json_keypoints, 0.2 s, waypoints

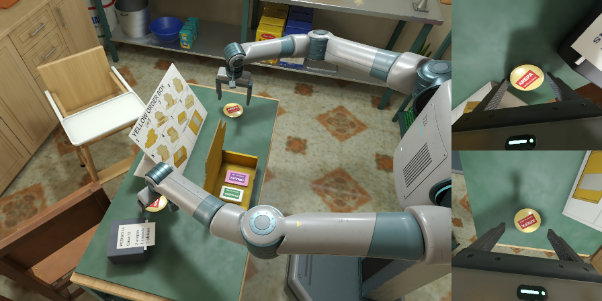R 711 -374 94, 0 -18 -98, 100 0 0, 116. L 878 149 31, 30 -17 -94, 50 87 0, 106. Base. Camera 524 606 1004, 13 -60 -79, -97 -24 2
{"right": {"points": [710.5, -352.4, 211.7, 642.9, -373.9, 93.4, 779.0, -373.5, 93.8]}, "left": {"points": [842.5, 169.1, 144.0, 909.8, 203.4, 31.5, 846.8, 94.3, 31.1]}, "base": [0.0, 0.0, 0.000]}

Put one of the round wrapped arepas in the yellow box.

{"right": {"points": [710.7, -352.8, 211.5, 642.4, -374.6, 93.6, 778.6, -374.3, 93.3]}, "left": {"points": [843.4, 169.2, 144.5, 908.2, 201.2, 31.5, 848.9, 96.9, 31.6]}, "base": [0.3, 0.6, 0.000]}
